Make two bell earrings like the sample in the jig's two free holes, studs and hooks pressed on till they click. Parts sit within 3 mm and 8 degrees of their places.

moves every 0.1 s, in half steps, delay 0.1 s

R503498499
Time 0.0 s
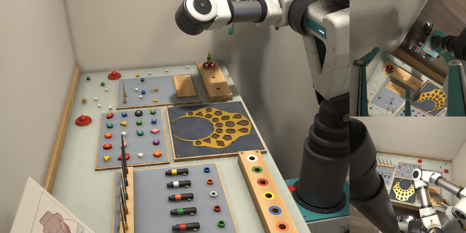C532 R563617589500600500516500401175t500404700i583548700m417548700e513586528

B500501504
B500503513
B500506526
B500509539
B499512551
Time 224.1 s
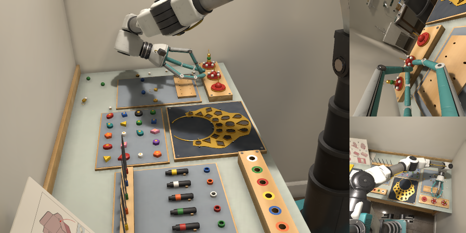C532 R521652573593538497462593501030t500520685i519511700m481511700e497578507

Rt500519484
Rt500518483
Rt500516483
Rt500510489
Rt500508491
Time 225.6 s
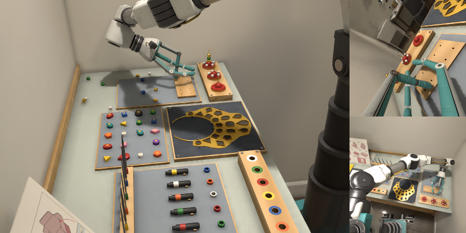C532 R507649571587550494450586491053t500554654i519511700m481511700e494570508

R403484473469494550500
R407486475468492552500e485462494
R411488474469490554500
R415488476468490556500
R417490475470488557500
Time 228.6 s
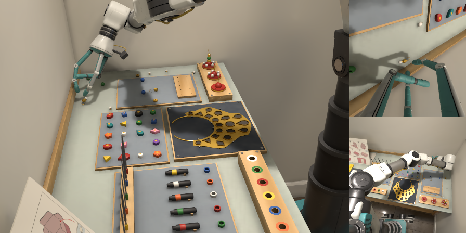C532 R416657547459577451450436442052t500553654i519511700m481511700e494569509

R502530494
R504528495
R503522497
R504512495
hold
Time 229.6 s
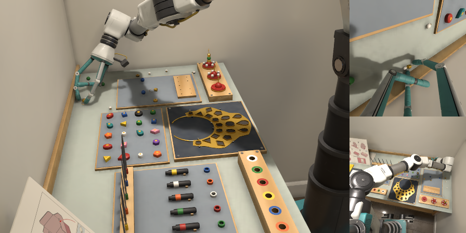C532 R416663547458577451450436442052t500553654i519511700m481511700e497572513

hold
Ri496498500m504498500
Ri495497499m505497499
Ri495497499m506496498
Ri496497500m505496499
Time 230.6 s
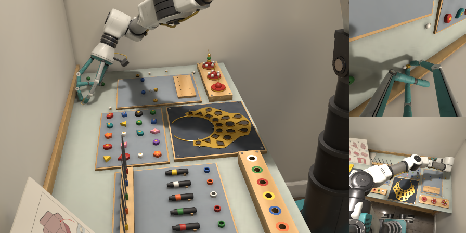C532 R416663547458576451450436442040t500553654i512507701m490505700e497572513

Ri493496497m505497499
Ri493496497
Rm506498499
R506486496502502501500i493497498e495506491
R506466496i493498498e480492475
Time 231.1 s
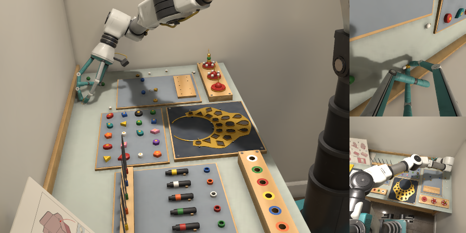C532 R416662547458577451450436442037t500553654i510504700m490505701e497572512

R510456496500504500500e473486465
R510462496i496500499
R510478497500502500500m502499499
hold
hold
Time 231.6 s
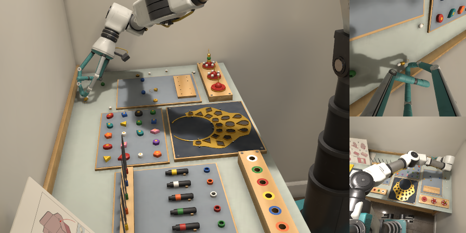C532 R417657547457577452449436443031t500553654i505504698m494503699e493570506

R503496497
R506492500
R513478510503500499500
R523466518507500494500
R530462517517500485500
R535464510527500476500
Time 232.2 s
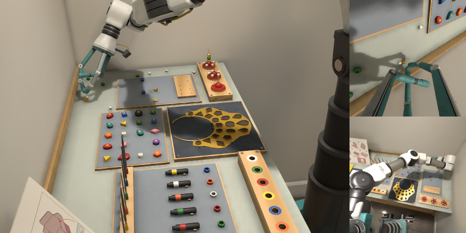C532 R420653550461581456446441439031t500553654i505504698m494503699e490567504

R537470500534500471500e459472421
R538474496537500468500e464482414
R536478495534500469500
R531478498528500473500
R529482499521500480500
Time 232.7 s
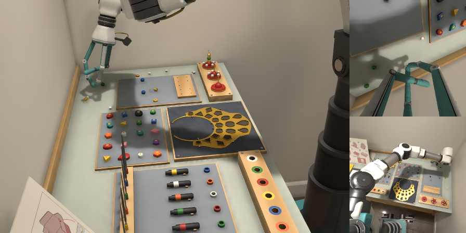C532 R428650551479595476437468429031t500553654i505504698m494503699e483562487

R524486499517500485500
hold
R510492497
hold
hold
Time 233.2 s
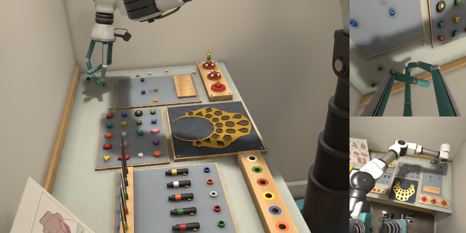C532 R431649551483597482436476428031t500553654i505504698m494503699e481560482

hold
Rt500501501i498500500m502499500
Rt500507507i497500503m503498503
Rt500517515i494501509m497501510
Rt500519518i492501511m505496510
Rt500518507i492501508m504497507
Rt500510500m506496502
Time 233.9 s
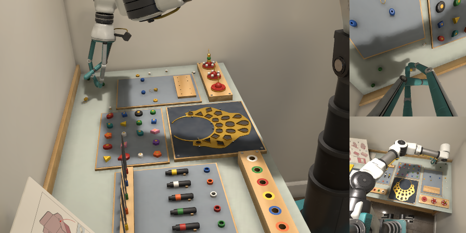C532 R431649551484597482436476428047t500575675i502507712m493502712e481560482

hold
Rt500502498i498499499m503500500
Rt500488508i496495493m504500495
Rt500461523i503497475m500503475
Rt500436526i511499449m497506450
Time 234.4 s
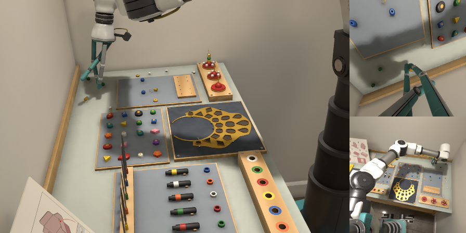C532 R431649551484597482436476428043t500571678i498507708m499496708e481560482

Rt500438517i514501444m487512445
Rt500464505i512502463m487511471
Ri503503483m496508487
Rt500494500i503501496m497504494
hold
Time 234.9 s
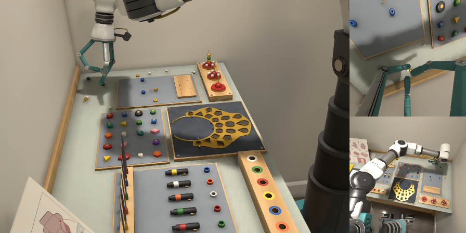C532 R431649551484597482436476428008t500502700i513507647m488506650e481560482

R501498498502496501500
R491498496506482502500
R481498492513464505500
R470498490520438508500
R464498487528416511500
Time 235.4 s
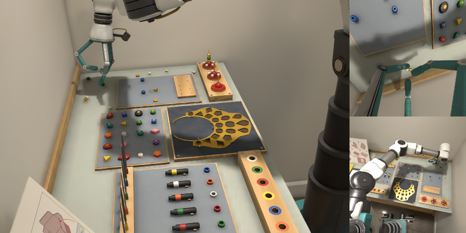C532 R428650551484598485449479417009t500500699i514508646m487508646e481559481

R460500486534400512500e496504477
R460500486537390511500e496502472
R460500486538386507500e499504471
R462500487538384503500e499504476
R462502487537386500500e498498480
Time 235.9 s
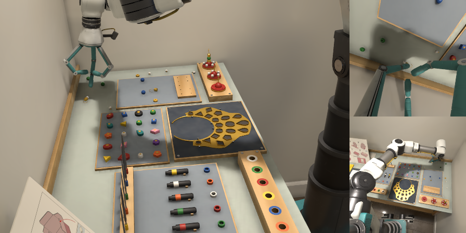C532 R420650550485599496514498401009t500500699i514508646m487508646e480559475

R462504487536390497500e496492483
R464506487532404496500
R470512490526420495500
R481522492517446496500
R493528495510468497500
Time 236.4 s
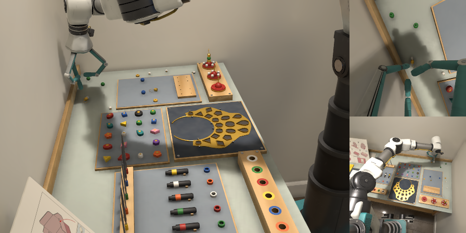C532 R412653548486599509576516437009t500500699i514508646m487508646e480558472

hold
R502508496502494501500
hold
hold
hold
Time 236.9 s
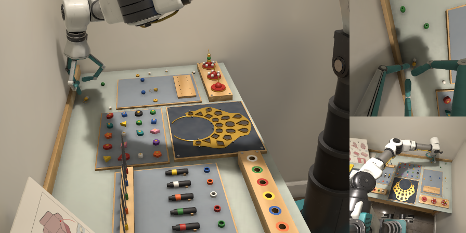C532 R412656548486599510580517443009t500500699i514508646m487508646e480559472

hold
R506506500
R506518500
R508526501
R506526500
R504518500
R505512498
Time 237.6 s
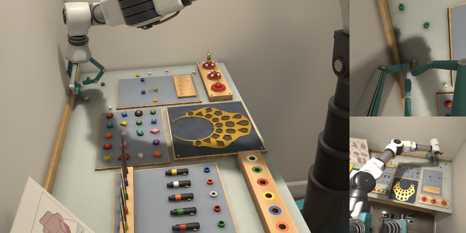C532 R412661548486599510580517443009t500500699i514508646m487508646e481561474

R508504497
R515500495
R521496496
R526496494
R533496494
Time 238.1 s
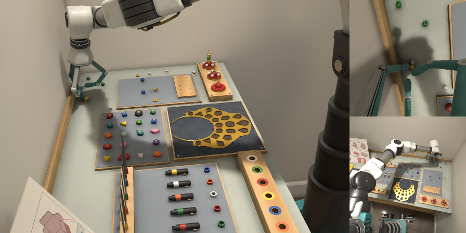C532 R415662548486599510580517443009t500500699i514508646m487508646e480560472

R533496492
R532496491
R529496492
R524496495
R519496497
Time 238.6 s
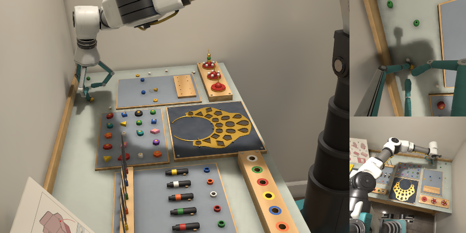C532 R420662547486598510580517443009t500500699i514508646m487508646e480558467

R512492498
R503486499
R501478498
R501470498
R503466499
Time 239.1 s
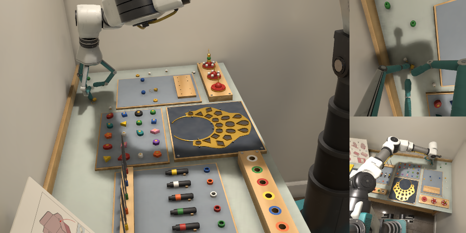C532 R421660547486599510580517443009t500500699i514508646m487508646e479556466

R503468499
R503476499
hold
hold
hold
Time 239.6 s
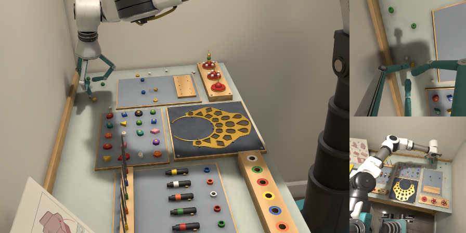C532 R421656547486599510580517443009t500500699i514508646m487508646e479555465

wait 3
R502496501
hold
hold
R503498499
hold
hold
R501510498
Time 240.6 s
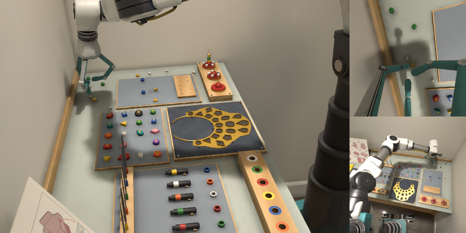C532 R421656547486599510580517443009t500500699i514508646m487508646e479555465

R499522497
R499530497
R501526498
R501518498
R503510497
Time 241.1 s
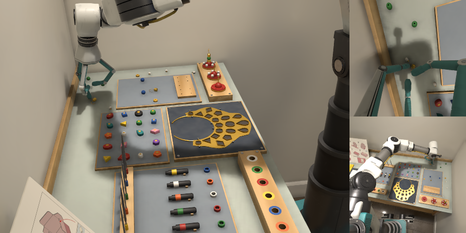C532 R420661547486599510580517443009t500500699i514508646m487508646e479557467

R510506497
R519502497
R528498494
R536496491
R539496490
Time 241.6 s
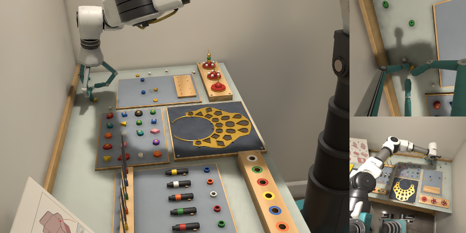C532 R424662546486599510580517443009t500500699i514508646m487508646e479556465

R536496491
R530496495
R521496496
R512492496
R505486498
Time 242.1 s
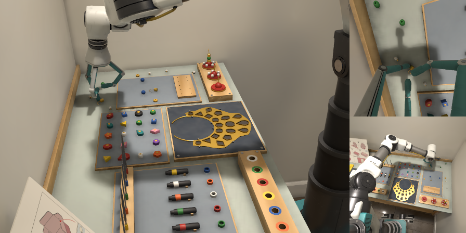C532 R428662545486598510580517443009t500500699i514508646m487508646e479554462

R501478498
R500470500
R501466498
R503468499
R503476499
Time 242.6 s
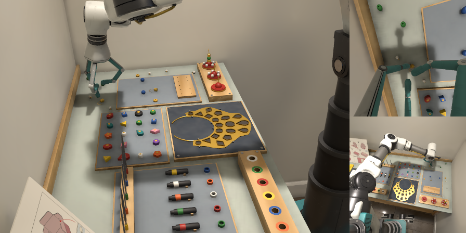C532 R428657545486598510580517443009t500500699i514508646m487508646e478552461

hold
hold
hold
R505486498498514499500
R507476494496532500500
R513470488490564498500
